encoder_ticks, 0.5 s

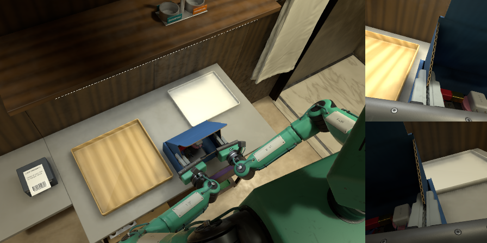R joints 49 24 -119 92 -39 -84 -52, 531 -94 115, 97 6 -22, 5 -100 -6, 3. L joints 19 24 -81 92 -56 -82 -70, 505 105 117, 96 20 -20, 21 -98 6, 2. Torso joints 902. Base. Camera 54 399 1286, 44 -28 -85, -41 -91 9
2602,2324,690,3097,1610,1088,1461,3,2267,2321,1127,3089,1405,1119,1255,2,902,0,0,2048

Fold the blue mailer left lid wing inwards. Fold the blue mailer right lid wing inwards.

2602,2323,691,3098,1611,1087,1459,16,2267,2323,1129,3092,1417,1124,1250,0,902,0,0,2048
